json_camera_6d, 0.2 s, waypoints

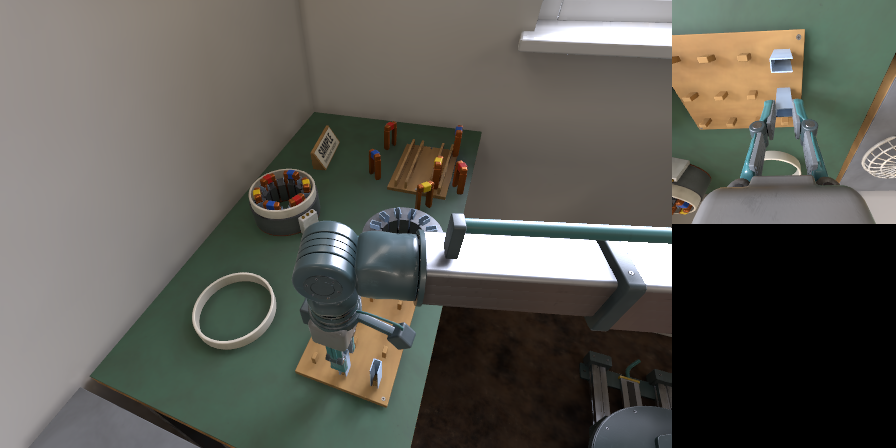R 10 203 567, 9 71 70, -37 68 -63, 20. Base. Camera 620, -9 -70 -70
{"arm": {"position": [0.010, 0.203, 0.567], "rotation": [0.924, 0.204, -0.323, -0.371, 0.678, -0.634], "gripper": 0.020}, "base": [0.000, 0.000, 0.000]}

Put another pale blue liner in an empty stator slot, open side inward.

{"arm": {"position": [0.010, 0.202, 0.566], "rotation": [0.924, 0.204, -0.323, -0.372, 0.678, -0.634], "gripper": 0.015}, "base": [0.000, 0.000, 0.000]}
